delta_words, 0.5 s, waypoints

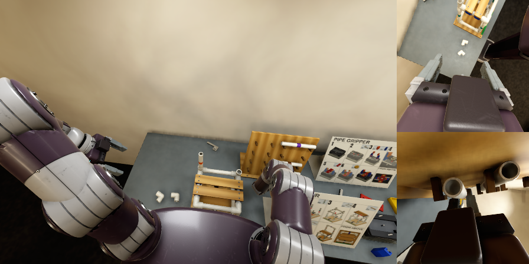R 522 890 403, 89 17 43, 4 -96 29, 19. L -296 548 302, 51 86 7, 13 0 -99, 94. Base. Camera 989, 0 78 63, 100 0 0

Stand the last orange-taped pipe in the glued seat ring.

R right 10 up 17 near 29 cw 10 tipright 2 close 19 L near 1 tipaway 0
